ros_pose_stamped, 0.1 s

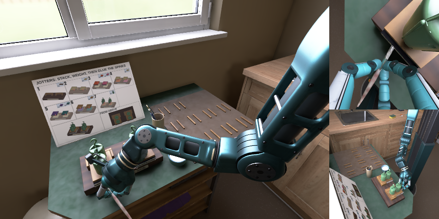R 193 406 31, 8 34 -94, 62 -75 -22, 1, tips 0 -14 152, 4 2 152, -6 4 152. Base. Camera -103 266 551, 80 -10 -59, -14 -99 -2
pose: {position: {x: 0.1928, y: 0.4058, z: 0.0306}, orientation: {x: -0.931, y: -0.318, z: -0.094, w: 0.152}}
gripper: {position: 0.0011}
thumb: {thumb_x: 0.0000, thumb_y: -0.0143, thumb_z: 0.1515}
index: {index_x: 0.0042, index_y: 0.0024, index_z: 0.1517}
middle: {middle_x: -0.0065, middle_y: 0.0037, middle_z: 0.1519}
base: {forward: 0.0000, left: 0.0000, turn_left: 0.000}

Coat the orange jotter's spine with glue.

pose: {position: {x: 0.2000, y: 0.3874, z: 0.0305}, orientation: {x: -0.931, y: -0.318, z: -0.094, w: 0.151}}
gripper: {position: 0.0100}
thumb: {thumb_x: 0.0000, thumb_y: 0.0022, thumb_z: 0.1422}
index: {index_x: -0.0176, index_y: -0.0099, index_z: 0.1345}
middle: {middle_x: 0.0157, middle_y: -0.0088, middle_z: 0.1352}
base: {forward: 0.0001, left: 0.0000, turn_left: -0.001}
